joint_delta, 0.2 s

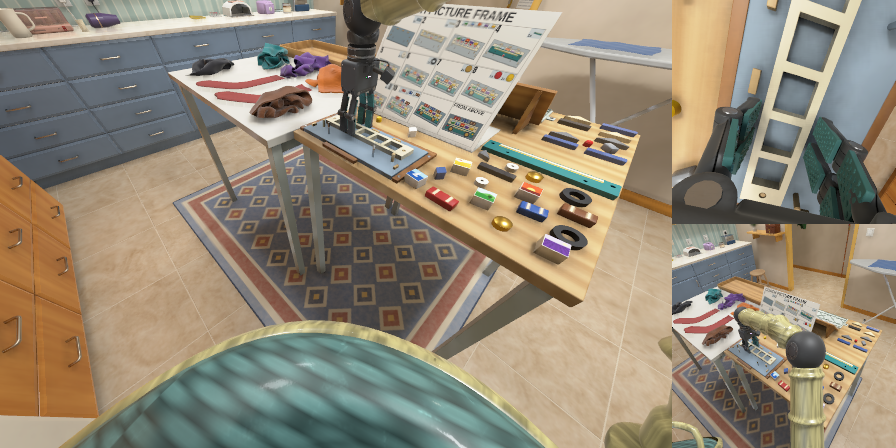R joints 136 -4 52 77 -32 -73 -10, 714 217 859, 0 0 -100, -91 42 0, 58. Torso joints 286. Base. Camera 111 30 1135, 62 25 -74, 38 -92 0

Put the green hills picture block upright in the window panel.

R510502504489507482494500 B500500500
